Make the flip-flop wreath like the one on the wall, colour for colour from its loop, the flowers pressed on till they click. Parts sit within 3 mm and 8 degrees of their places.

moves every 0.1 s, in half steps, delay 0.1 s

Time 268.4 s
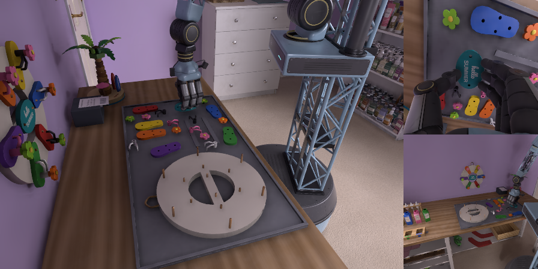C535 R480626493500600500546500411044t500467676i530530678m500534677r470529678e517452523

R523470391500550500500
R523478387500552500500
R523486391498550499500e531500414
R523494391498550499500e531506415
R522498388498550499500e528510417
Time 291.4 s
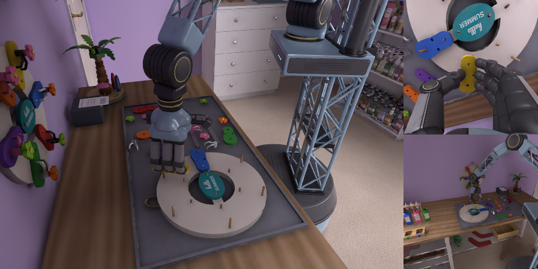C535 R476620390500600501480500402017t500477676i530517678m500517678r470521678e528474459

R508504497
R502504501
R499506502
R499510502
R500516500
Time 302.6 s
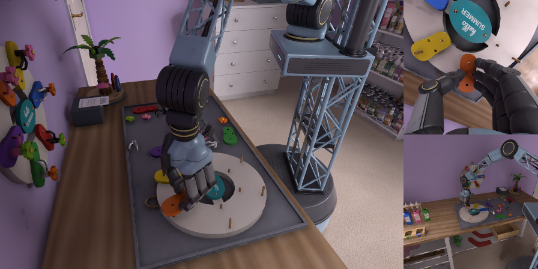C535 R485623364499600500575500433018t500475676i530516678m500516678r470519678e523488453

R500524500
R500520500
R500516500
R499514502
R500512500
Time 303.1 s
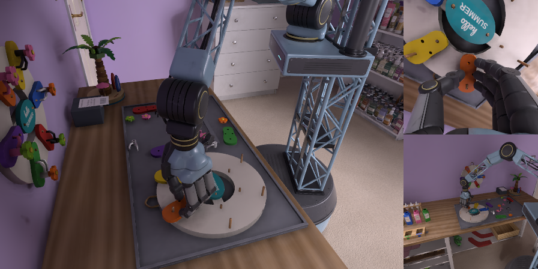C535 R485629364499600500575500433018t500475676i530516678m500516678r470519678e522491451

hold
hold
hold
Rt500511496i500495498m500496498r500494498
R500498500t500505498i500502499m500502499r500500499
Rt500498500i500509500m500509500r500507500
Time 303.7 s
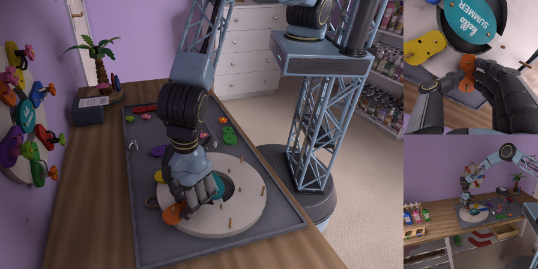C535 R485631364499600500575500433018t500475676i530516678m500516678r470519678e522492451

Rt500495500i500510500m500511500r500509500
R502498501t500493501i500510501m500510501r500508500
Rt500495500i500506500
R499498502t500498500i500503500
R498492506
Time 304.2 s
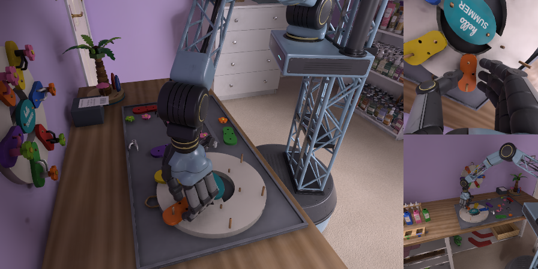C535 R486630364499600500575500433034t500470676i530527678m500527678r470528678e522492451

R497486514
R493482529500502500500
R486480546500506500500
R479482569500508500500
R477488588501510498500
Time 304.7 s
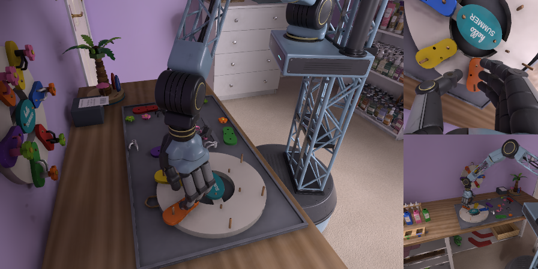C535 R483627372499600500573500431035t500470676i530528678m500528678r470528678e521487455

R472492605501512498500
R468496614500514500500
R468498621500514500500
R468500621501514498500
R469500619501512498500
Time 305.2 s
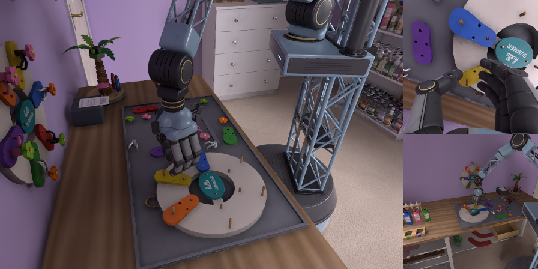C535 R475625401499600499564500423035t500470676i530528678m500528678r470528678e517475471

R469500612503512499500
R474500599502512501500
R477502581500510500500
R484506563501506498500
R487506544501504498500
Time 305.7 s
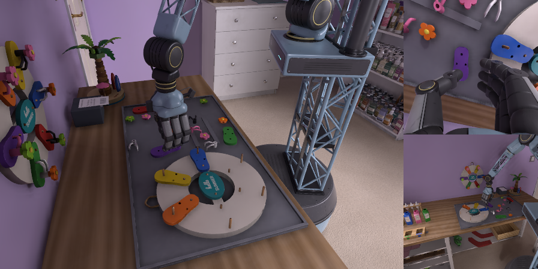C535 R468626428499600499556500417035t500470676i530528678m500528678r470528678e514467486

R495506524
R499502508502502501500
hold
R500500500
hold
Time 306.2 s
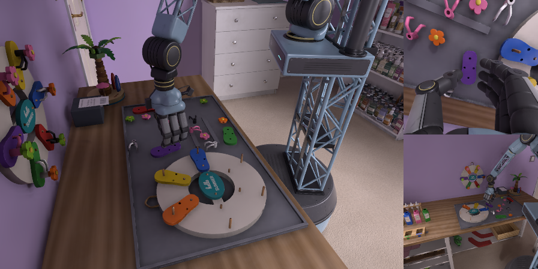C535 R467627432500600500554500416035t500470676i530528678m500528678r470528678e513467489

hold
hold
R500514500
R499528502498500499500
R499534502
R499532502
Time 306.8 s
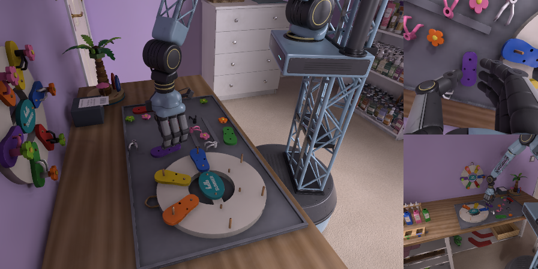C535 R467630432500600500554500416035t500470676i530528678m500528678r470528678e511469488

R500524500
R500516500
R500508500
hold
hold
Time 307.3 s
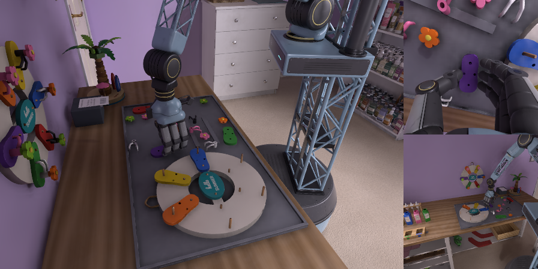C535 R467635432500600500554500416035t500470676i530528678m500528678r470528678e509473487

hold
Rt500503500i500496500m500496500r500496500
R502498501t500505500i500495500m500495500r500495500
Ri500495500m500495500r500495500
R500498500t500505500i500495500m500495500r500495500
Rt500505500i500495500m500495500r500495500
Rt500505500i500495500m500495500r500495500
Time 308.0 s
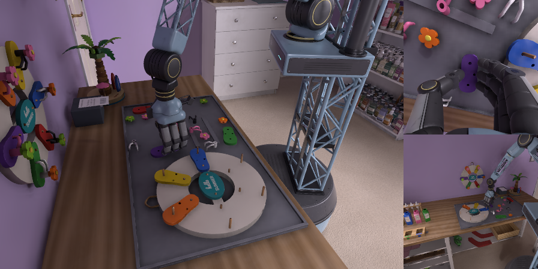C535 R467635432500600500554500416025t500474676i530523678m500523678r470523678e509472487

Rt500505500i500494500m500495500r500495500
Rt500499500i500495500m500495500r500499500
Rt500501499i500499499m500499499r500498499
Rt500508497i500496498m500497498r500495498
Rt500515495i500494497m500494497r500492497
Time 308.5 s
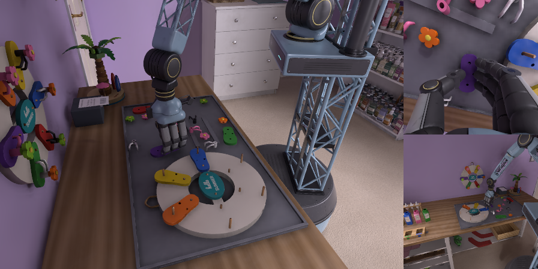C535 R467635432500600500554500416018t500476676i530517679m500517678r470520679e509472487

Rt500520493i500491497m500491497r500490497
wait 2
R500496500
R501490498500498500500r500489496
R505478493500496500500e514486497
R513466484500490500500e519480496
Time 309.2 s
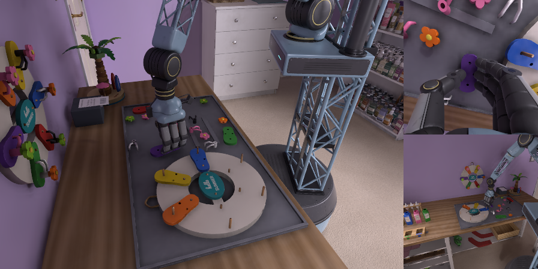C535 R467634432500600499555500416018t500477676i530518678m500518678r470520679e510472487

R521458467500482500500
R530456450500474500500
R541462432502464501500
R552466417502456501500
R558472407500452500500
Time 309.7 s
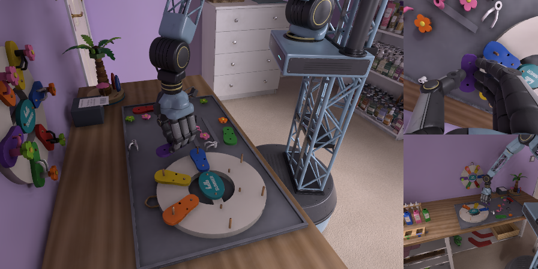C535 R475623419500600500573500432018t500477676i530518678m500518678r470520679e515467485

R559480405500452500500
R559488403500450500500
R559494403500450500500
R559498403500450500500
R559500403498448499500
